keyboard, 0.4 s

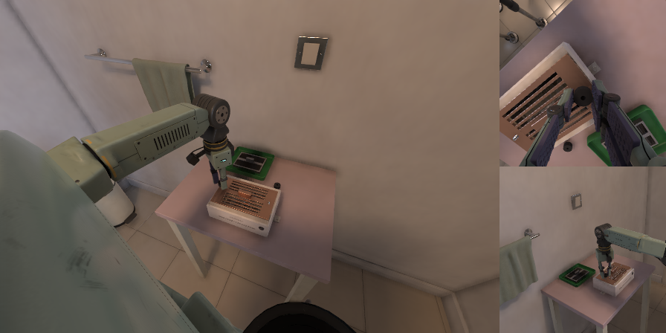R -93 440 404, 0 100 0, -51 0 86, 25. Base. Camera 556, 0 68 73, 100 0 0

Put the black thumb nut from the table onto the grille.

> d1 f2 s1 q1 x3
